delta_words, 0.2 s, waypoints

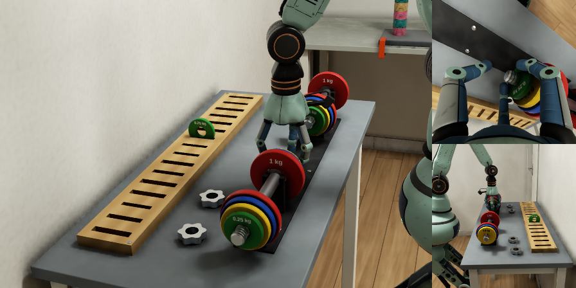R 118 554 1110, 0 100 -1, -37 0 -93, 50, tips 0 -33 147, 29 16 147, -29 16 147. Base. Camera 635, -3 42 91, 100 6 0

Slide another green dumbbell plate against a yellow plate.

R left 4 near 10 tipaway 0 close 1t500499500i500501500m500501500 B500500500
